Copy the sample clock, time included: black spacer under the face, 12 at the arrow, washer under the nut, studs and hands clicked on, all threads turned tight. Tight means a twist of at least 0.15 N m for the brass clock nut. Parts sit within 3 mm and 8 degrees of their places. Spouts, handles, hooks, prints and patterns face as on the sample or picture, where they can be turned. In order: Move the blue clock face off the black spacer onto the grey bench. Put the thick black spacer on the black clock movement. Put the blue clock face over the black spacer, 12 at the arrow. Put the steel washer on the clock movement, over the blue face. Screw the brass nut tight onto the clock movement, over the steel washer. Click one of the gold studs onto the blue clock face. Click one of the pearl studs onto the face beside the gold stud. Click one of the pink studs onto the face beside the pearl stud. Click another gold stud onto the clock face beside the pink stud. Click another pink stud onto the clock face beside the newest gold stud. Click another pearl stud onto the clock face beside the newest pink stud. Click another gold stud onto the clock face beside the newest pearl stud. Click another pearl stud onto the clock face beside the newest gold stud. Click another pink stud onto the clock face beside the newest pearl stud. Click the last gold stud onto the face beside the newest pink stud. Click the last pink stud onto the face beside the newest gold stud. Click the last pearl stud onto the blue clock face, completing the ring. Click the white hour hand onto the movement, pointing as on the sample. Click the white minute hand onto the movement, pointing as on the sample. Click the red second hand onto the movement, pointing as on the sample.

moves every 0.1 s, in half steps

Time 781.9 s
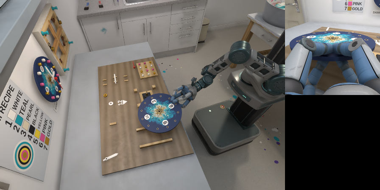C551 R536682388416501445461571559010t500490654i510500655m500520653r480500653e624632427

R461500595497508503500t501528478i459497460m504467477r532496479e490518543
R463500595497508503500t502528479i459497460m504467478r532496480e486518544
R461502595499508502500t502528479i459497460m505467478r531496480e486518542
R461500593499508502500t502528478i459497459m505467478r531496480e487520540
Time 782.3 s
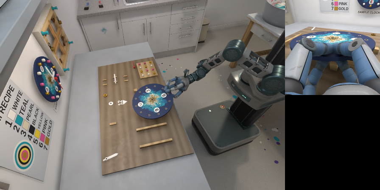C551 R527682408413500450465571561010t500490654i510500655m500520653r480500653e622636436

R464500590499508502500t502528478i459497459m505467478r531496480
R471502575t502528478i459497459m505467478r531495480
R478500554499504502500t502528478i459496459m505467478r531495480
R488498528t502528478i459496459m505468479r531495481
